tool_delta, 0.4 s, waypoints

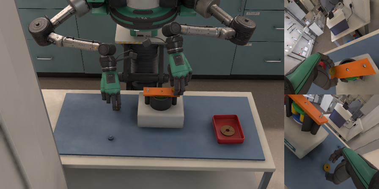R -116 939 1003, 0 100 1, 14 1 -99, 38, tips 15 20 124, 23 73 125, 6 73 125, -10 41 66, -21 39 60. L 117 830 964, 0 100 1, -30 -1 96, 38, tips 15 -20 124, 24 -73 125, 6 -73 125, -10 -40 66, -21 -39 60. Base. Camera 1808, -1 67 75, 100 1 0

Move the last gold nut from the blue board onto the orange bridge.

R498500510500500501499t500500500i500500500m500500500r500500500l500500500 L500500500500500500480t500492500i500508500m500508500r500500499l501500499 B500500500
